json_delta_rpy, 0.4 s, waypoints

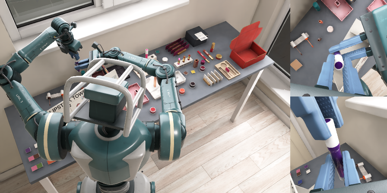R 520 212 335, -10 95 -29, 99 11 0, 15. L 520 213 401, 14 -10 -99, -51 -86 2, 16. Base. Camera -455 -97 1366, 60 -3 -80, -1 -100 2

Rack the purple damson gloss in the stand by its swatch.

{"right": {"position": {"x": -0.1, "y": -0.1, "z": 0.1}, "grip": 0.35}, "left": {"position": {"x": -0.1, "y": -0.1, "z": -0.2}, "rotation": {"roll": 0.0, "pitch": 0.1, "yaw": 0.0}, "grip": 0.00}, "base": {"forward": 0.1, "left": -0.1, "turn_left": 0.0}}
